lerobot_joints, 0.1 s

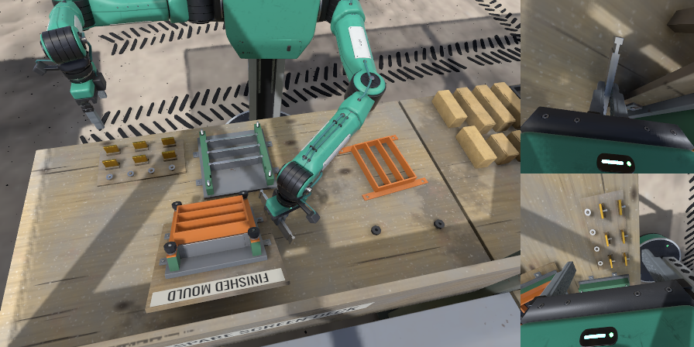R joints 108 72 -88 96 -83 108 -76, 539 -496 277, 0 0 -100, -98 -18 0, 110. L joints 84 6 -87 46 87 -79 -109, 785 17 60, 8 -13 -99, 50 -85 15, 10. Torso joints 606. Base. Camera 1188 -58 953, -54 2 -84, 1 100 1
{"right_j1.pos": 108.2, "right_j2.pos": 71.9, "right_j3.pos": -88.4, "right_j4.pos": 95.5, "right_j5.pos": -82.5, "right_j6.pos": 108.1, "right_j7.pos": -75.7, "right_grip.pos": 100, "left_j1.pos": 84.3, "left_j2.pos": 5.8, "left_j3.pos": -87.2, "left_j4.pos": 46.4, "left_j5.pos": 86.8, "left_j6.pos": -79.2, "left_j7.pos": -109.4, "left_grip.pos": 9, "t1.pos": 606.2, "forward.pos": 0.0, "left.pos": 0.0, "turn_left.pos": 0.0}

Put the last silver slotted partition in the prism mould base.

{"right_j1.pos": 108.2, "right_j2.pos": 72.0, "right_j3.pos": -88.4, "right_j4.pos": 95.6, "right_j5.pos": -82.5, "right_j6.pos": 108.1, "right_j7.pos": -75.7, "right_grip.pos": 100, "left_j1.pos": 88.8, "left_j2.pos": 6.4, "left_j3.pos": -87.2, "left_j4.pos": 47.6, "left_j5.pos": 89.9, "left_j6.pos": -82.6, "left_j7.pos": -108.8, "left_grip.pos": 0, "t1.pos": 606.4, "forward.pos": -0.1, "left.pos": 0.0, "turn_left.pos": 0.0}
